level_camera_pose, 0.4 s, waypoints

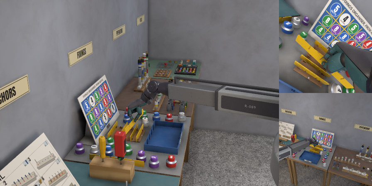R -35 739 1477, -3 100 0, -98 -3 20, 0, tips 15 44 121, 22 57 121, 6 54 122, -8 29 65, -17 31 57. Base. Camera 1639, 0 36 93, 100 1 0
R491685619497600500402497520000t500500500i500500500m500500500r500500500l500500500 B500500500

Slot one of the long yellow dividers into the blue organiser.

R528688609490599500401490509000t502531481i498484494m499479487r499500498l501500501
